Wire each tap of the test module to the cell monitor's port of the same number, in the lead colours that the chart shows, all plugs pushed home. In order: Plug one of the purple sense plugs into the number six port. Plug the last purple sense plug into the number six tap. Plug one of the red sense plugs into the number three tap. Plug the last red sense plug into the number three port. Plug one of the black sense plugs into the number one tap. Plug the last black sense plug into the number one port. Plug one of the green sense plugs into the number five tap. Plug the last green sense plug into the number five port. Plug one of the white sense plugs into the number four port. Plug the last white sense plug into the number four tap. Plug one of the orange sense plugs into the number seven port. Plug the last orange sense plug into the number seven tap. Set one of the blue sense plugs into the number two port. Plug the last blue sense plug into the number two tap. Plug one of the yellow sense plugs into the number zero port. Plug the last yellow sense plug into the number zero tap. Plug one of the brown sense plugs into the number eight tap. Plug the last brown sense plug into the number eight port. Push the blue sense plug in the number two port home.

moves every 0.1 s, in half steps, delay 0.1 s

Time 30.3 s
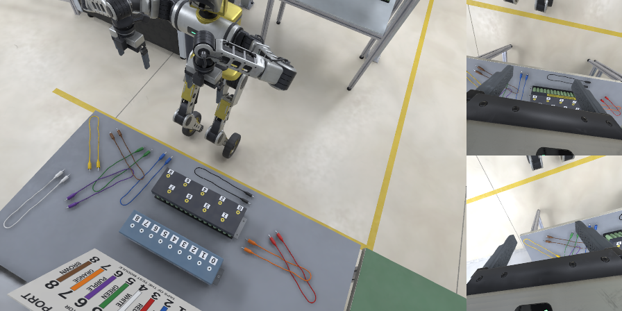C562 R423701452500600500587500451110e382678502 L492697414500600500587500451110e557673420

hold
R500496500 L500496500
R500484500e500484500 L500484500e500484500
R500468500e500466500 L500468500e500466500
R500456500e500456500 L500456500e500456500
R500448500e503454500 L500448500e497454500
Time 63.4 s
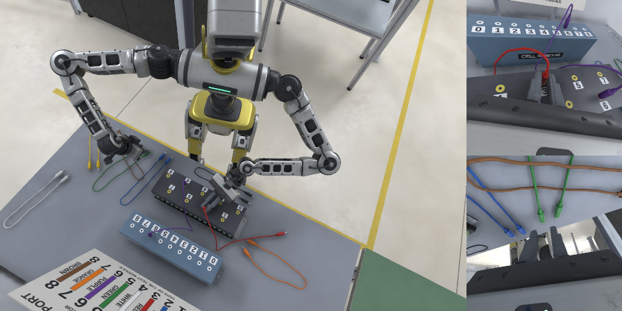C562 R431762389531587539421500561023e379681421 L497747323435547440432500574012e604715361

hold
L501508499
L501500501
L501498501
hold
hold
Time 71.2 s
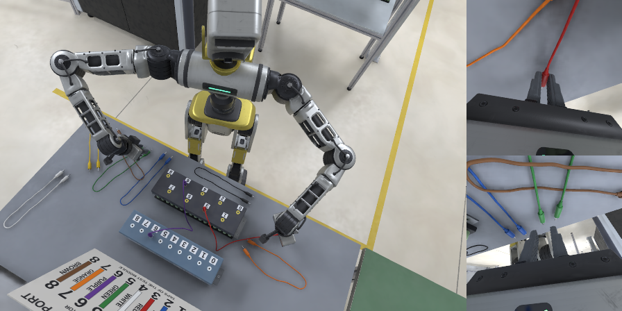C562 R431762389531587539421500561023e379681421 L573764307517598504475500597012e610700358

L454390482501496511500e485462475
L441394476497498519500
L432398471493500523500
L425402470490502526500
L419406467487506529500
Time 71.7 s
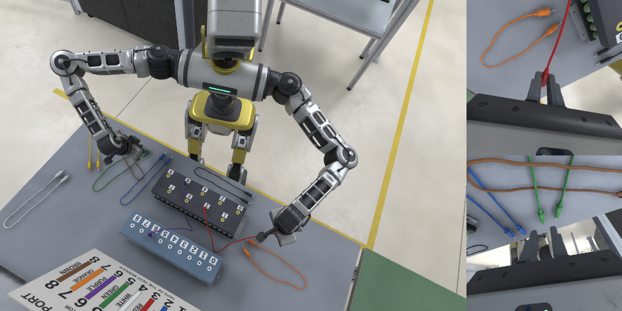C562 R431762389531587539421500561023e379681421 L559737302504600502473499596012e606692353

L415410466483512531500
L412412469479520535500
L409414472475526539500e484482488
L408418473474534544500
L407422478475540545500
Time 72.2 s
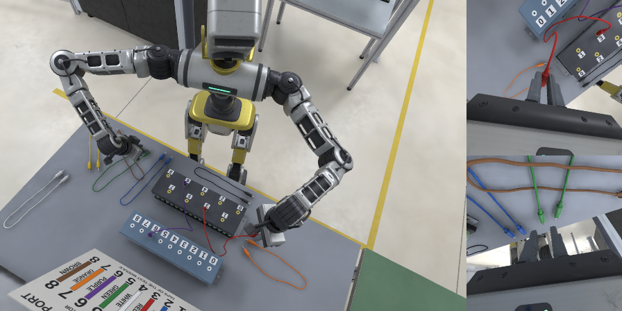C562 R431762389531587539421500561023e379681421 L533710292467593486490511599012e598686346

L406428482477544549500
L404432486480544552500
L402440492489540554500
L396448495496530558500
L395470494509506562500
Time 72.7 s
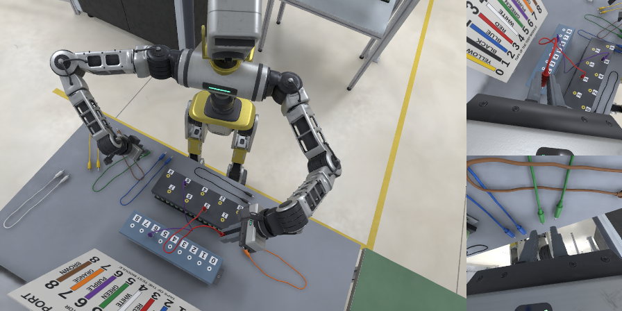C562 R431761389530587539421500561023e379681421 L509692289427568492517529594012e588690343

L400494491520480561500
L419524488524458554500
L437552489528446544500e513586536
L454582488526446531500
L467604492521452519500
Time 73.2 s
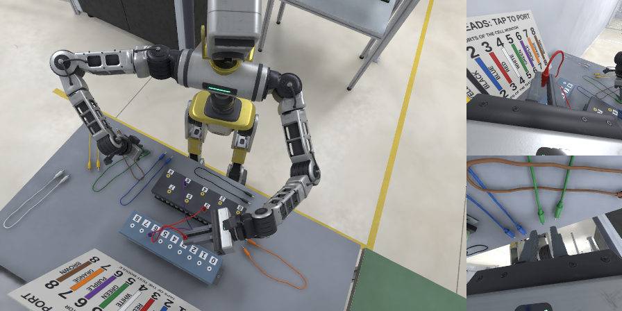C562 R431762389531587539421500561023e379681421 L483696286406522474476512596012e582713348

L477614495515464511500
L483618498509476505500
L490616499504488501500e476560538
L494606500503494500500
L499582499
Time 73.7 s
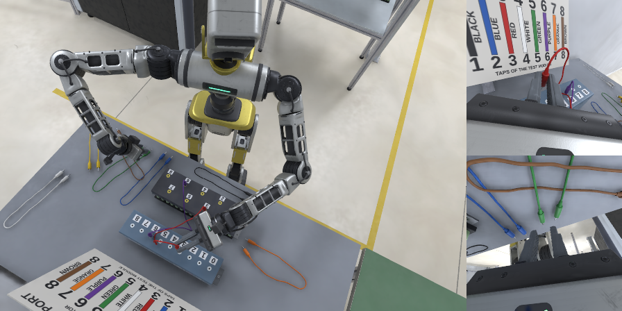C562 R431761389531587539421500561023e379681421 L478727284414519454453500588012e579729358

L499558499
L500530500
hold
hold
hold
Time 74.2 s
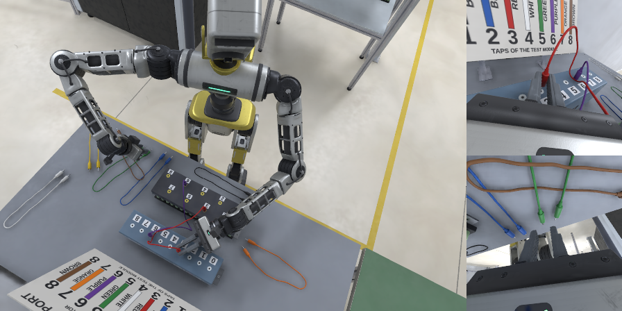C562 R431762389531587539421500561023e379681421 L478738284414519453452500588012e578731360

L500500500
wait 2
L500504500
L500506500500500503500
L499508501
L499508501
L500510500
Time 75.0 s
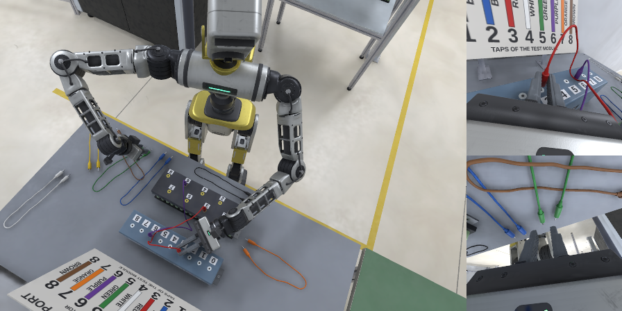C562 R431762389531587539421500561023e379681421 L478739285414518453452500588012e577731360

L500512500
L500510500500500500500
L500508500
hold
hold
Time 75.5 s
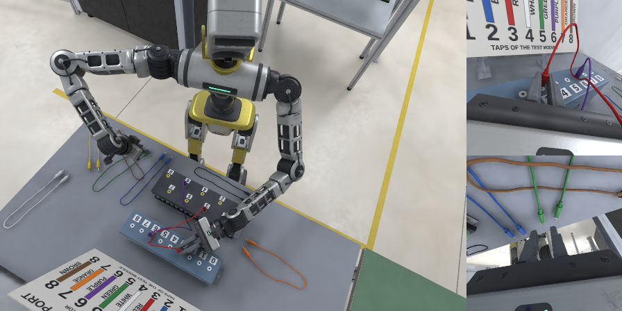C562 R431761389531587539421500561023e379681421 L478740284414517453452500588012e577732361

L500516500
L500522500
L500522500
L500526500
L500526500
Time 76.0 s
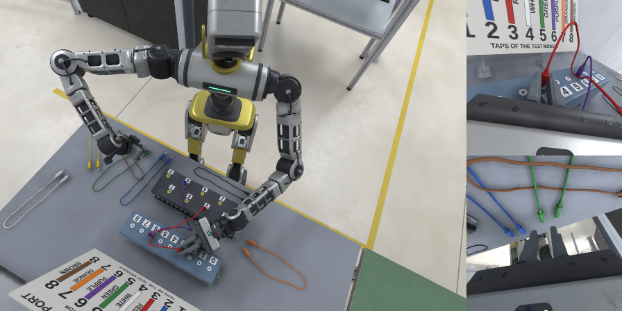C562 R431761389531587539421500561023e379681421 L478741285414516452452500588012e576733362

L500524500
hold
hold
L500510500
L500500500e509488490
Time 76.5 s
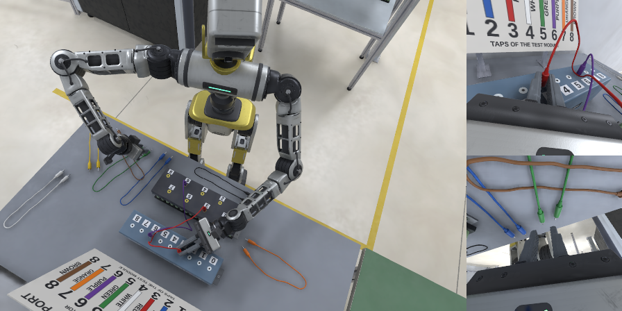C562 R431761389531587539421500561023e379681421 L478742285414516452452500588012e576733362

hold
L500498500
hold
hold
L500500500500500500514
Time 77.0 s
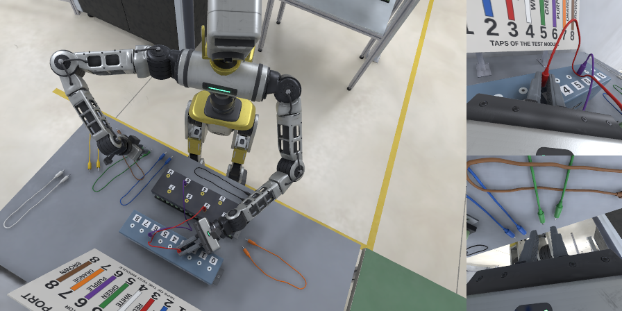C562 R431762389531587539421500561023e379681421 L478742284414518453452500588012e577732361

L504498501500500500511
L523492513500502500500
L542478525501504496500
L550450532505514486500
L548428533510526474500
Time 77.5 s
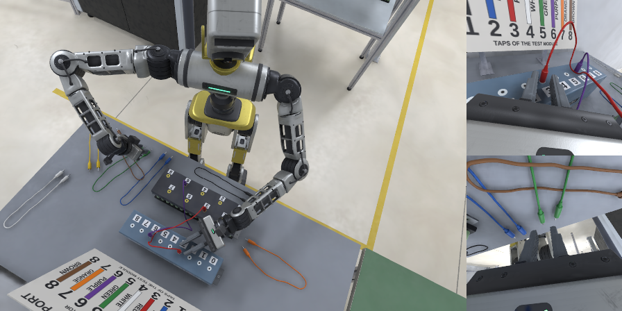C562 R431762389531587539421500561023e379681421 L483740287413519454453500588023e583731362

L541424532509534457500
L537430536503538443500
L546448550495540437500
L560466565491538435503
L569482576486532438500e533426487
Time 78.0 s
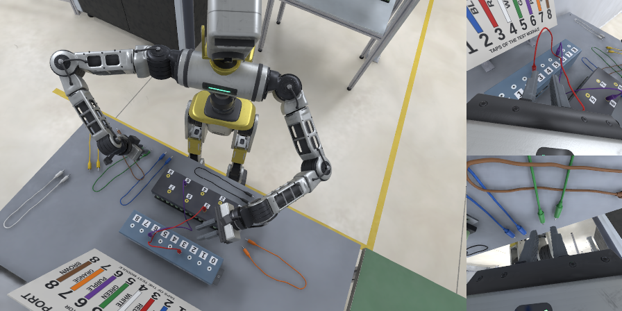C562 R431762389531587539421500561023e379681421 L497721300423562483488513598023e595706350

L575496581479526440500
L579508585477518444500
L581518587479512446500
L579534585483510447500
L578546581489508447500
